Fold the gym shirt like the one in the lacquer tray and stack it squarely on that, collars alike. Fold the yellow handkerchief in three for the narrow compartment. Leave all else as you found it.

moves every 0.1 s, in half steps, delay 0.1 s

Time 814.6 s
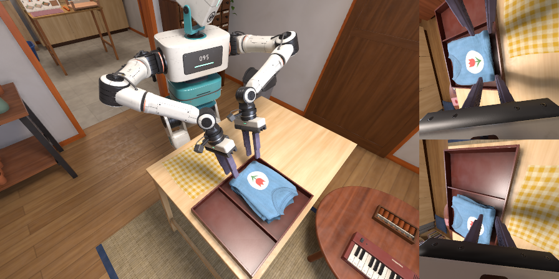C546 R520665358537590479437542566036e423584380 L545665382519590462438542566036e578577461

R487476513507500507500 L487474513508500509500
R487474516508500509500 L486474514508500509500
R485474517511500509500e503478505 L484474516510500508500
R487474516511500509500e506478506 L485474517511500509500
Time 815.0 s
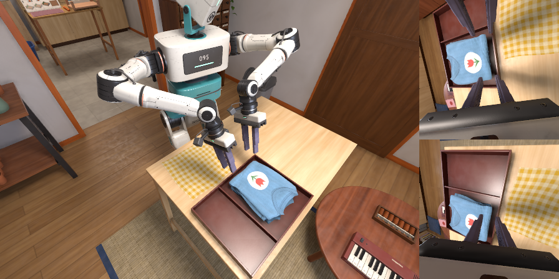C546 R517659362531594485435533568036e423580381 L542659385514594468435533569036e579575463

R491484508e502490503 L492484510
hold
hold
hold
hold
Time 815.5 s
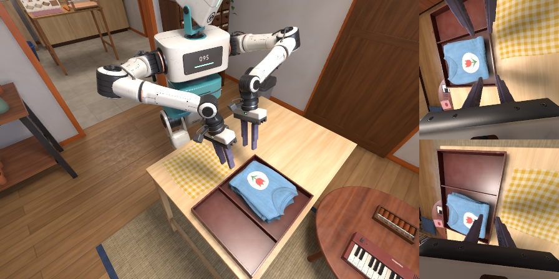C546 R516657363529595487434530569036e423579382 L541657387511595470434530569036e579575463

hold
B500500496
B500500489
B499500481
B499500474
R498500501 L497500500 B499500467
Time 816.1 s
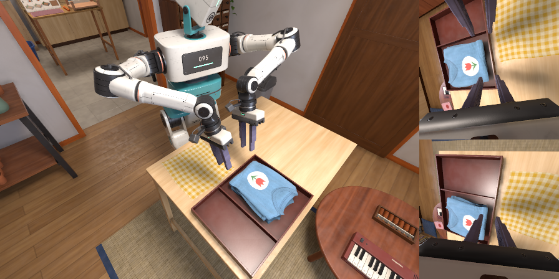C546 R510657361528595486437530572036e417579385 L536657384510595470437530572036e577575458

B498500460
R497500500 B498500453
B498500446
B498500441
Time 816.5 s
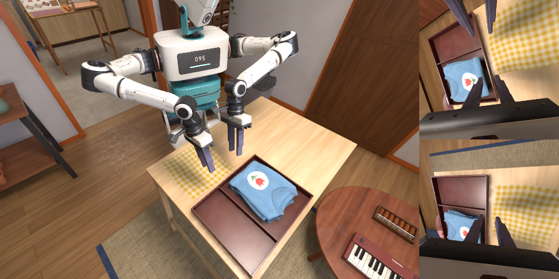C546 R491657358526595482447530580036e400579394 L520657377506595469447530580036e570575444

L499500499 B497500436
R500500500 B497500431
B497500427
B497501425
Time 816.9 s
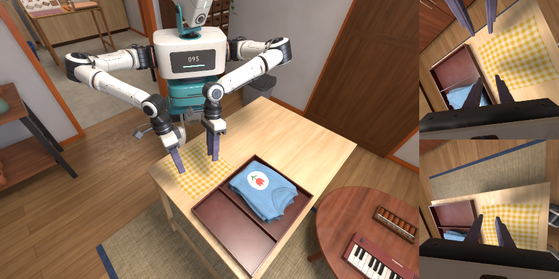C546 R462657358522595477465530589036e380579413 L493657371500595468465530589036e555575425

B497501422
B497500420
R497500501 B497500419
B497500418
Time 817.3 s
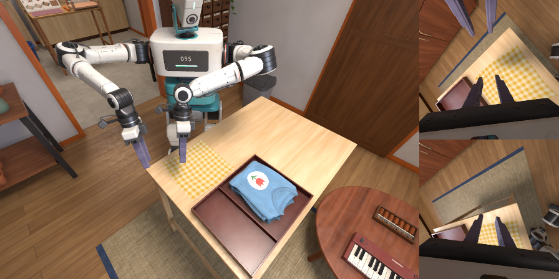C546 R428657366516595472487530595036e361579439 L461657371492595469487530595036e534575408

B497500418
B497500420
B497500422
B497500424
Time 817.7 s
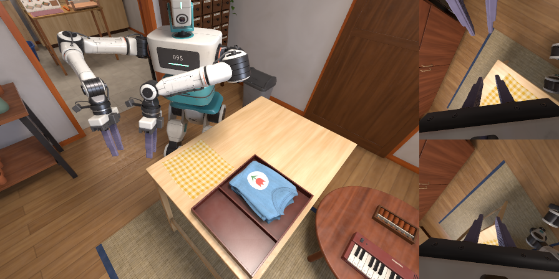C546 R395657382509595469511530595036e349579470 L429657378485595472511530595036e510575397

B497501427
B497501431
R502500498 B497500436
B498500441
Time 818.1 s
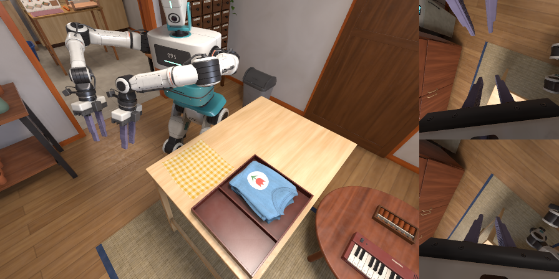C546 R371657403502595468532530590036e346579497 L404657392479595476532530590036e487575392

B498500447
B498500453
B499500459
R502500499 L502500499 B499500466
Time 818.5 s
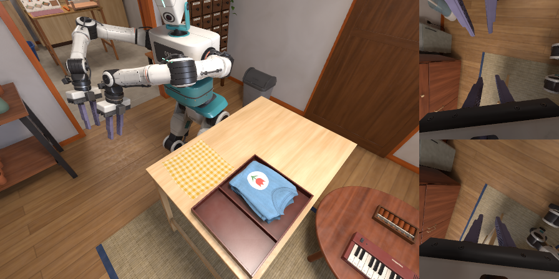C546 R357657421497595468546530584036e346579517 L387657405475595480546530584036e470575392

R501500498 B499500474
B499500481
B499500488
L501500497 B501500496
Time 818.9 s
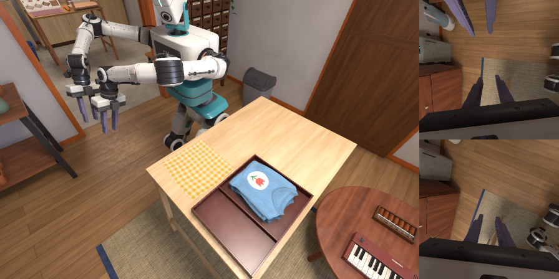C546 R352657430494595468552530580036e348579525 L381657412474595482552530580036e464575392

B508500500
R501500497 B521500501
B534500500
B545500500
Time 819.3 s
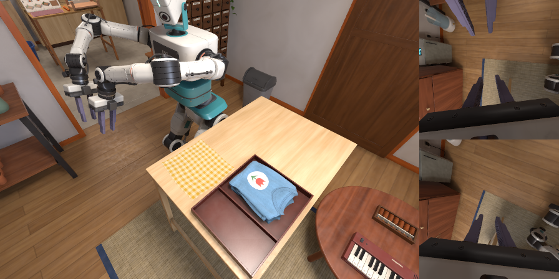C546 R348657426494595468552530580036e342579519 L377657408473595482552530580036e458575386

B554500500
B559500500
B560500500
B558500500
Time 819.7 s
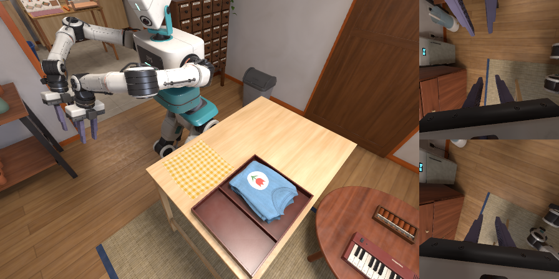C546 R330657409494595469552530580036e324579501 L359657390474595482552530580036e440575369

B554500500
B546500500
B535500500
B522500500
